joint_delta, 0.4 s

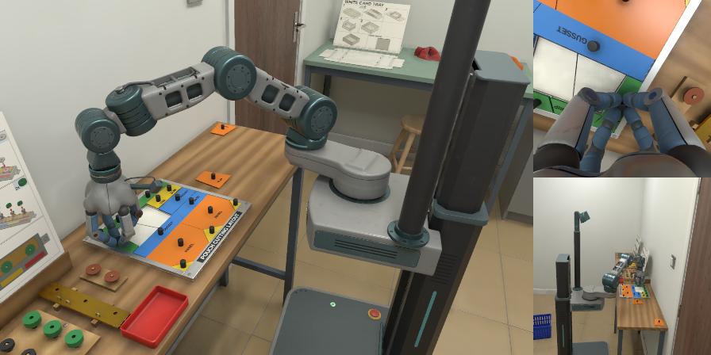R joints 16 -64 52 60 0 69 -15, 556 334 31, 0 0 -100, 45 89 0, 11, tips 0 -14 158, 15 0 158, 0 16 157, -16 0 158. Torso joints 539. Base. Camera 66 929 634, 22 -82 -53, -96 -27 3

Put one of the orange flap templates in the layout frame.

R500501494500499505500512t500493500i506500499m500505500r494500499 B500500500
